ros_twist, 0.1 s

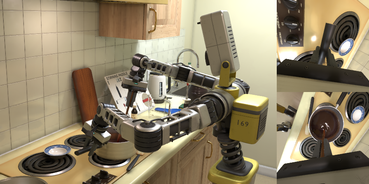R 446 137 238, 13 17 -98, 69 69 22, 9. L 465 402 93, 41 4 -91, 91 2 42, 23. Base. Camera -375 1341 673, 52 -81 -25, -83 -55 4

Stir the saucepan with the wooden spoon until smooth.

right_twist: {linear: {x: 0.035, y: 0.103, z: -0.013}, angular: {x: 0.25, y: -0.06, z: 0.03}}
right_gripper: {position: 0.000}
left_twist: {linear: {x: 0.000, y: 0.000, z: 0.000}, angular: {x: 0.00, y: 0.00, z: 0.00}}
left_gripper: {position: 0.017}
cmd_vel: {linear: {x: 0.000, y: 0.000}, angular: {z: 0.00}}
